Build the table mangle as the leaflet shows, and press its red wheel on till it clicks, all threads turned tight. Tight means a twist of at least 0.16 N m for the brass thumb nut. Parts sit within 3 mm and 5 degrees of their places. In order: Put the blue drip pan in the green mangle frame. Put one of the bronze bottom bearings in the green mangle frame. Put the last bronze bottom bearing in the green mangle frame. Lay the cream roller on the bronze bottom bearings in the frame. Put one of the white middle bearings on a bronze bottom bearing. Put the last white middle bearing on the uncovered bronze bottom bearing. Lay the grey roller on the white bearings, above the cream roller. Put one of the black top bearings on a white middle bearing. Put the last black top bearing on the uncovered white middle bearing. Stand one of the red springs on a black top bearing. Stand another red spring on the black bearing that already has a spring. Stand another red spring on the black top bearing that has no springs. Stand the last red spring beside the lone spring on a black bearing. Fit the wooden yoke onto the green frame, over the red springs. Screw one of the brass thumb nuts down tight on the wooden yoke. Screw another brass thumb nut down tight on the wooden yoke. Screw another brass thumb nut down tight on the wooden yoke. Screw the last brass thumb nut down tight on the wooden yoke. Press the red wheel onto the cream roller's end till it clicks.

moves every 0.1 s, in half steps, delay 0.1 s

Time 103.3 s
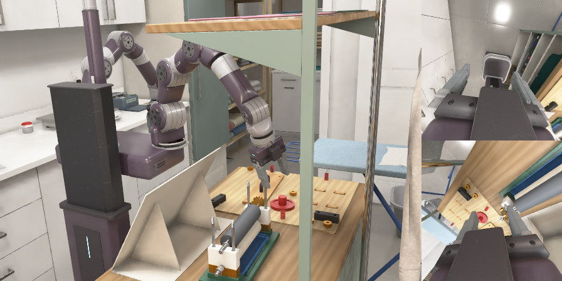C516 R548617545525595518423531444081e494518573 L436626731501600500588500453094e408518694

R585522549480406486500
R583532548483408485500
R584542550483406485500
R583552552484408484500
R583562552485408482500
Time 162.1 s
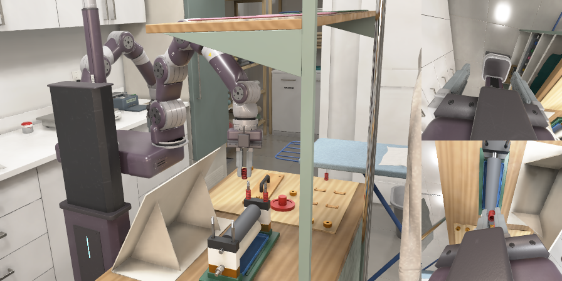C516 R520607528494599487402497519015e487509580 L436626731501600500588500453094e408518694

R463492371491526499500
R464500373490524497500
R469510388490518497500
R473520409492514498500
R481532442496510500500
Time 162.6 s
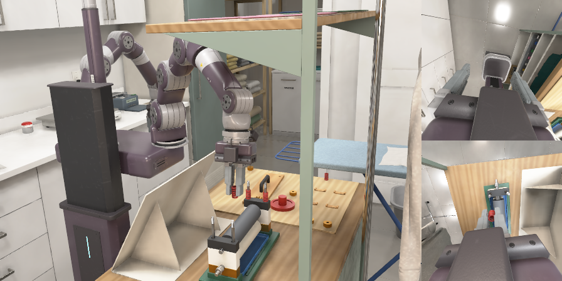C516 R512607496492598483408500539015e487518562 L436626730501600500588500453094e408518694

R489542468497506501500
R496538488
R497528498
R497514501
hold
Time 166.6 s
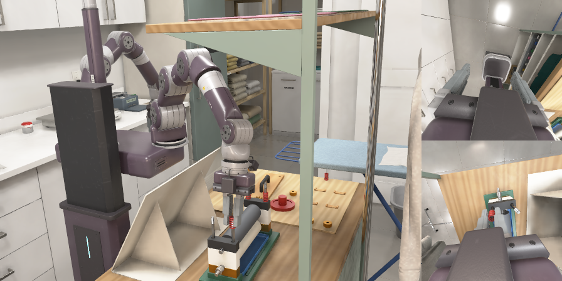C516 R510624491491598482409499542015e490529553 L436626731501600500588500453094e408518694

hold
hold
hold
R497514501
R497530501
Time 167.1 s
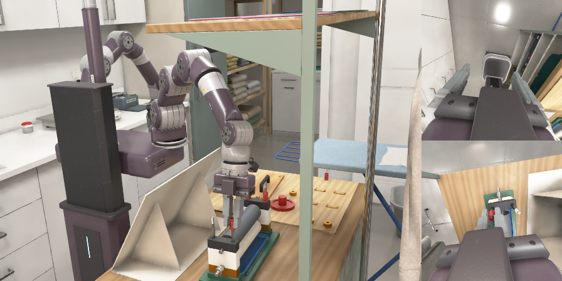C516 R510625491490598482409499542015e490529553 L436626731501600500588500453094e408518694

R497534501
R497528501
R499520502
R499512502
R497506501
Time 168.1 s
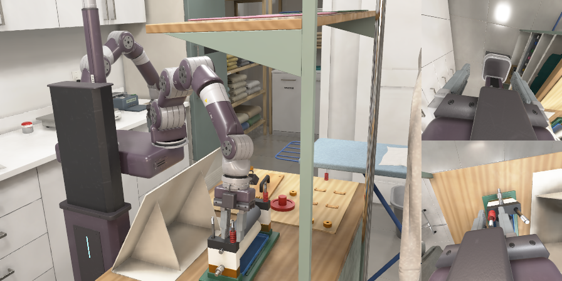C516 R510634491490598482409499542030e491534550 L436626731501600500588500453094e408518694

R499478502
R500460504
R504450509498498499500
R513448522498496499500
R532454545500488500500
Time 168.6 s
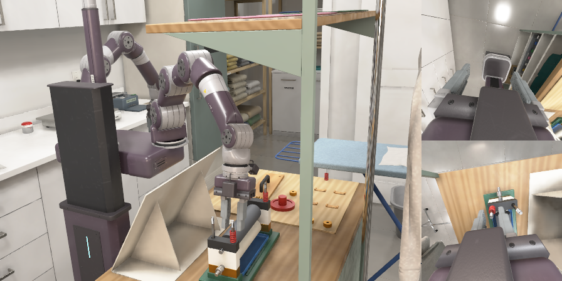C516 R511625492491598481409499541030e491530553 L436626731501600500588500453094e408518694

R550466568502482501500
R567476587502474504500
R577486597502470504500
R582494600501466503500
R582500600499462502500
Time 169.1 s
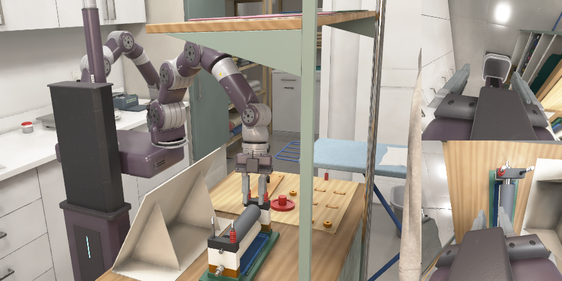C516 R528619513493598480402497521030e495521566 L436626731500600500588500453094e408518694

R582504600500460500500
R581506602500458500500
R580510604500454500500
R580512604500448500500
R579514606501444498500
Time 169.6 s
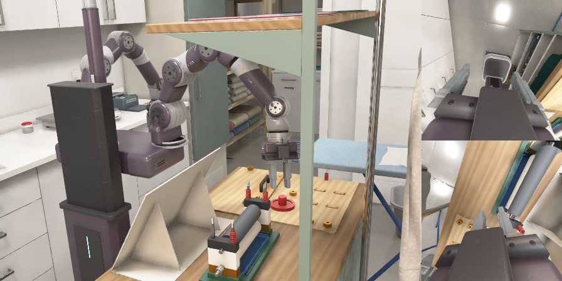C516 R550620540500597477402496481030e504519580 L436626731500600500588500453094e408518694

R576516606503442499500
R574518610502436501500
R571518610502432501500
R569518614502428501500
R567518615503428499500
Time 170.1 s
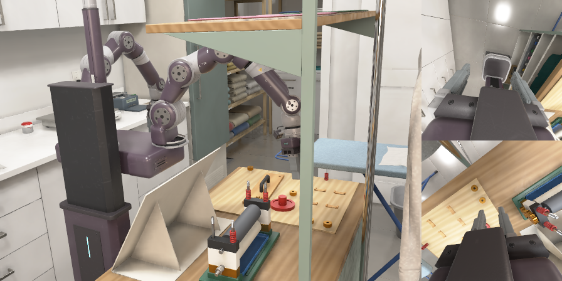C516 R570625569511597480429494430030e513522593 L436626731500600500588500453094e408518694

R565518614503430499500
R562518614503434499500
R562518619503438499500
R559518619504444498500
R557520618503452495500
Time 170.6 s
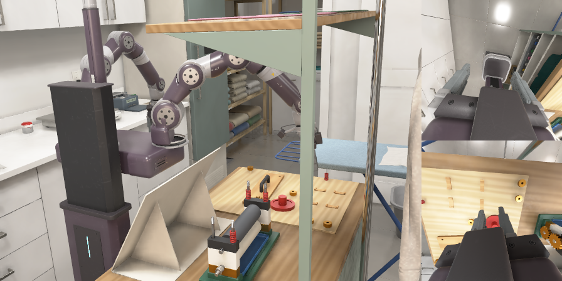C516 R588630600519598491482495402030e522528606 L436626731501600500588500453094e408518694

R555520619504458493500
R552520620506462494500
R552522620507468492500
R552524620506472490500
R550526619507474488500
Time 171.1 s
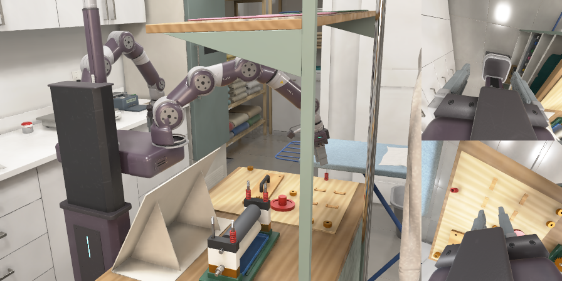C516 R603637632524597502517498401030e530541620 L436626731501600500588500453094e408518694

R550530619508478486500
R545536611508480486500
R535538589505484487500
R525540564504490489500
R512538538505494491500
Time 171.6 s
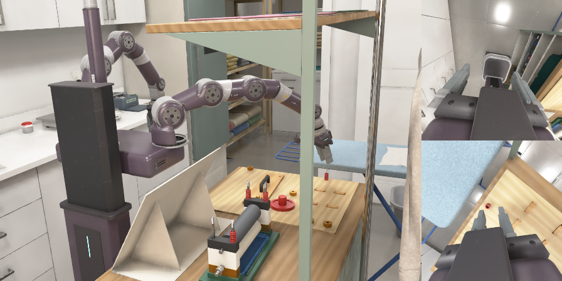C516 R615646660533594511534500406030e535561633 L437627731501600500588500453094e408518693

R506536517
R501528505
R499522502
R498514499
R497508498
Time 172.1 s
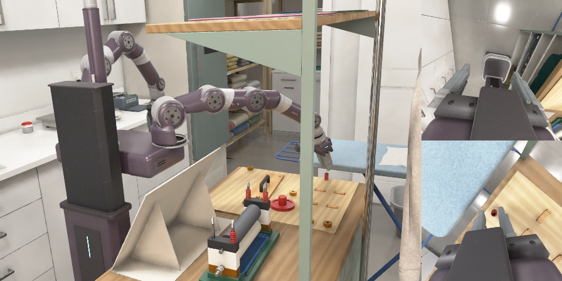C516 R616655664535593514536500407030e536572635 L436626731501600500588500453094e408518693

R497502498
hold
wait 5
R497496498
R495496497
hold
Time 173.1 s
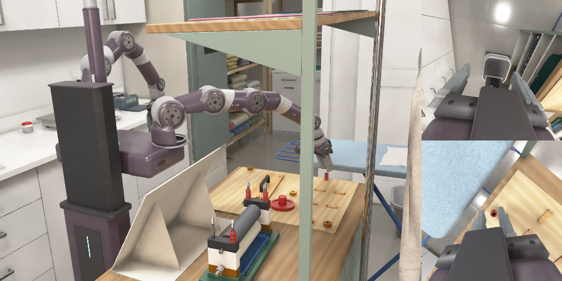C516 R616656664535593514536500407030e536573635 L436626731500600500588500453094e408518693

hold
hold
R497510498
R496524495498500499500
R496532495
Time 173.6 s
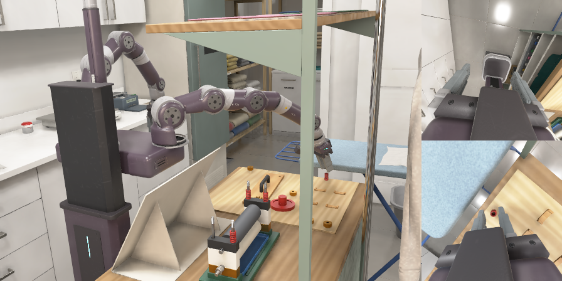C516 R616657663535593514536500407030e536573635 L436626731501600500588500453094e408518693

R497534498
R497526498
R497516498
hold
R498500499
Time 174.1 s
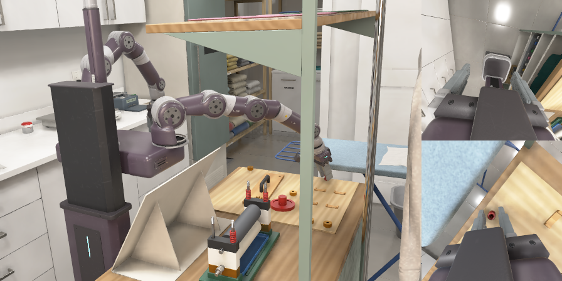C516 R616665663535593513536500407030e536581635 L436626731500600500588500453094e408518693

R496498500500500500469
R496498500
hold
hold
hold
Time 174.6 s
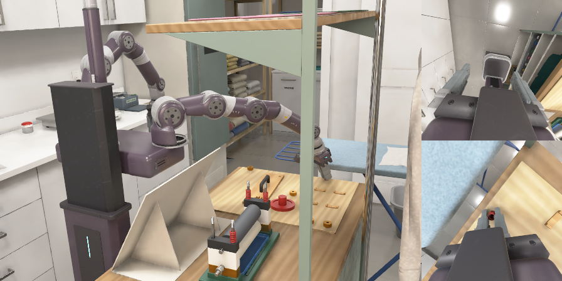C516 R616665663535593513536500407015e536581635 L436626731500600500588500453094e408518693

hold
R497476498
R492454493500502500500
R479440476500512507500
R465438453498526515500
R446436426497550521500
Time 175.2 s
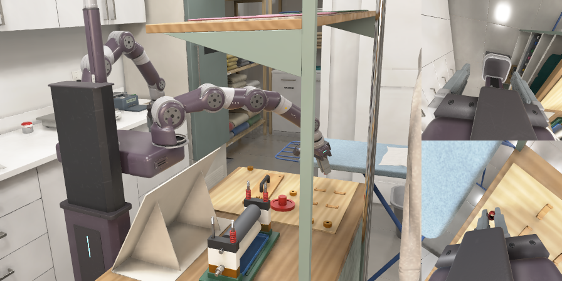C516 R613656660533594511530501405015e536571634 L436627731500600500588500453094e408518693

R433438406496572523500
R425442396493582519500
R421444390490584513500
R421448390490578508500
R421448390490570505500
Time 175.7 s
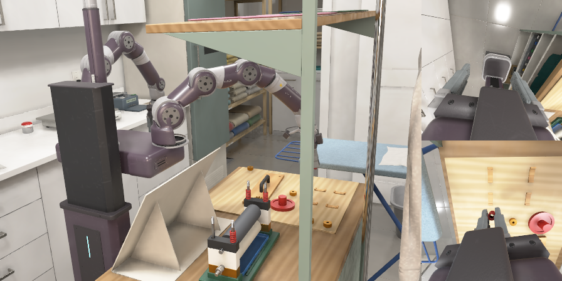C516 R596641634520597489464497407015e531545627 L436626731500600500588500453094e408518693

R421450390491560504500
R421452390492552502500
R422454393495546501500
R422454393496544500500
R422454393496542500500
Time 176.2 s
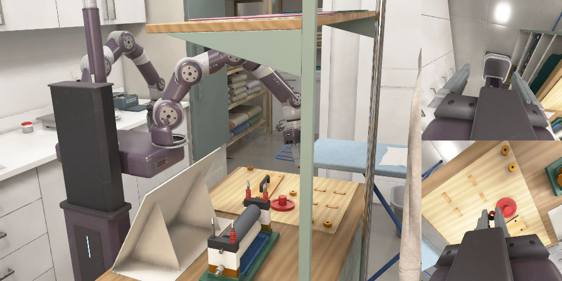C516 R575628605510597477424493436015e519527615 L436626731500600500588500453094e408518694

R423456391496540500500
R421458390496540500500
R420458392497542498500
R420458392497544498500
R420460392496544500500
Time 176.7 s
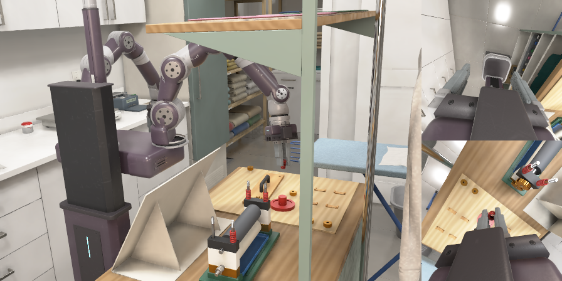C516 R555617577503596472405494469015e505515602 L436626731500600500588500453094e408518694

R419462391496548500500
R419464391495550501500
R420466389493550500500
R419468391493550500500
R418470388492552498500
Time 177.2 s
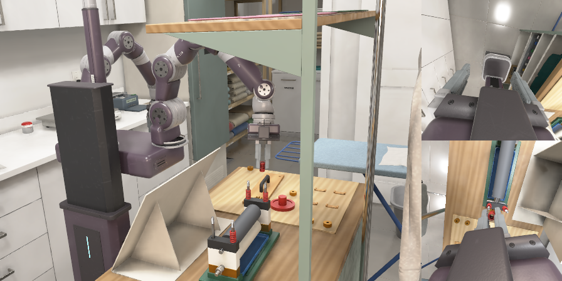C516 R534609548491595470401495513015e494510592 L436626731501600500588500453094e408518694

R420472389492552498500
R418478388493550500500
R419482391493548500500
R418490388492546498500
R420498389492542498500
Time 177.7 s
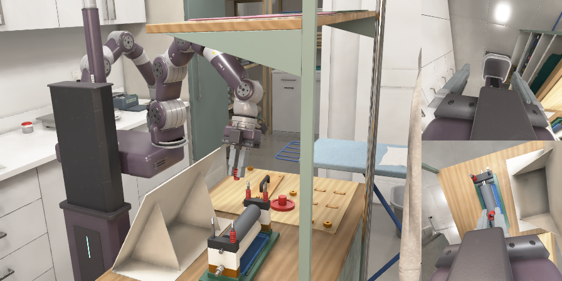C516 R513603519479594473417498556015e488510580 L436626731501600500588500453094e408518694

R430510400493534500500
R441520416495526501500
R458534445497518501500
R475542468497510501500
R489538487
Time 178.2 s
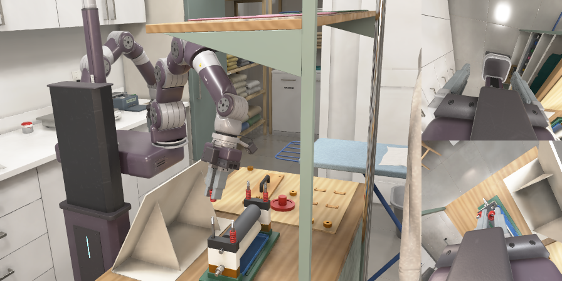C516 R498609497473593476434500575015e486518564 L436626730501600500588500453094e408518694

R498528496500500500500
R498514499
R497504501
hold
hold
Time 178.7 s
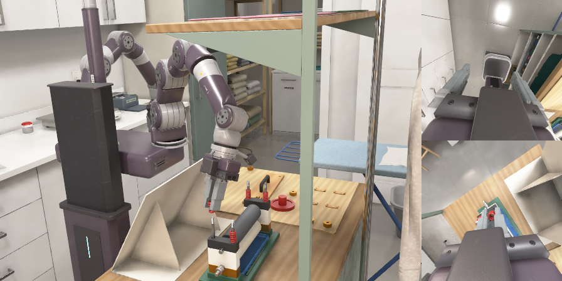C516 R497615496473593476434500575015e487522561 L436626731501600500588500453094e408518694

hold
hold
R499498502
R501498503
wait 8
R499508502
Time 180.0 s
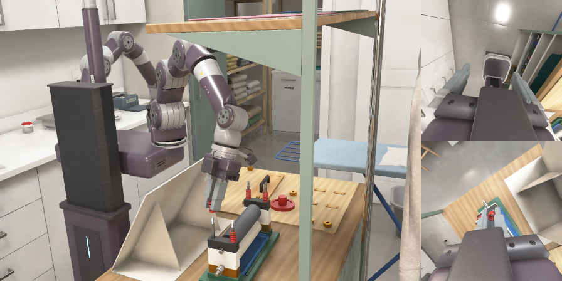C516 R498615497473593476434500575015e487522561 L436626731501600500588500453094e408518694

R498516503
R498516503499500502500
R496514502
R496512502
R497508501
